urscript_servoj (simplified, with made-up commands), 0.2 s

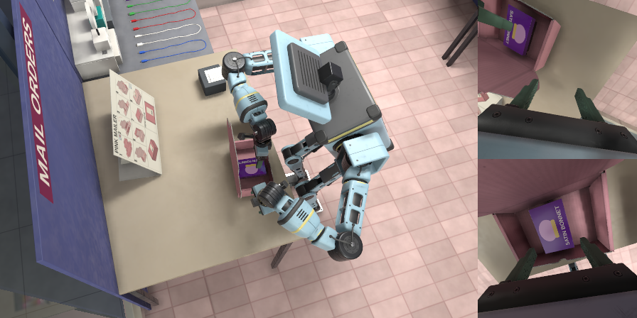R joints 123 9 -93 112 86 -84 114, 384 45 126, 10 7 -99, -19 -98 -9, 86. L joints 114 64 -71 118 -81 89 -118, 456 265 196, 9 -24 -97, -11 96 -25, 73. Torso joints 378. Base. Camera 712 719 1682, -14 -40 -91, -96 29 3
right: servoj([2.1468, 0.1648, -1.6212, 1.9593, 1.5055, -1.4613, 1.9968])
right: rq_move(56)
left: servoj([1.9860, 1.1173, -1.2387, 2.0659, -1.4219, 1.5566, -2.0597])
left: rq_move(87)
set_torso([0.378])
set_base([0.000, 0.000, 0.0000])

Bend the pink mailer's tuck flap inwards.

right: servoj([2.0703, 0.3875, -1.4942, 2.0999, 1.6043, -1.3528, 2.0946])
right: rq_move(63)
left: servoj([1.9144, 1.1221, -1.2203, 1.8879, -1.2005, 1.5433, -2.0410])
left: rq_move(92)
set_base([0.000, 0.000, -0.0002])
